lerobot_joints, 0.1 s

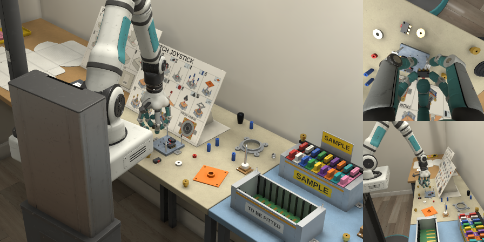R joints -17 31 124 0 24 -31, 463 128 891, 1 0 -100, 67 75 1, 34, tips 0 -35 147, 33 -10 147, 13 16 147, 12 -17 93, -19 -7 147. Torso joints 746. Base. Camera -980 -1042 2034, 69 50 -52, 59 -81 0
{"j1.pos": -17.4, "j2.pos": 31.2, "j3.pos": 124.4, "j4.pos": 0.4, "j5.pos": 23.9, "j6.pos": -31.3, "grip.pos": 22, "thumb_x.pos": 0.0, "thumb_y.pos": -34.7, "thumb_z.pos": 146.8, "index_x.pos": 32.7, "index_y.pos": -10.4, "index_z.pos": 146.6, "middle_x.pos": 12.7, "middle_y.pos": 16.0, "middle_z.pos": 147.1, "ring_x.pos": 12.1, "ring_y.pos": -16.6, "ring_z.pos": 92.8, "little_x.pos": -19.3, "little_y.pos": -7.5, "little_z.pos": 147.0, "t1.pos": 746.0, "forward.pos": 0.0, "left.pos": 0.0, "turn_left.pos": 0.0}

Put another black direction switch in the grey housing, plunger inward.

{"j1.pos": -14.7, "j2.pos": 31.6, "j3.pos": 126.4, "j4.pos": -0.2, "j5.pos": 21.9, "j6.pos": -15.8, "grip.pos": 12, "thumb_x.pos": 0.0, "thumb_y.pos": -34.2, "thumb_z.pos": 146.8, "index_x.pos": 32.8, "index_y.pos": -10.3, "index_z.pos": 146.6, "middle_x.pos": 7.2, "middle_y.pos": 11.5, "middle_z.pos": 144.1, "ring_x.pos": 12.0, "ring_y.pos": -16.6, "ring_z.pos": 92.9, "little_x.pos": -12.9, "little_y.pos": -3.3, "little_z.pos": 143.6, "t1.pos": 746.0, "forward.pos": 0.0, "left.pos": 0.1, "turn_left.pos": 0.0}
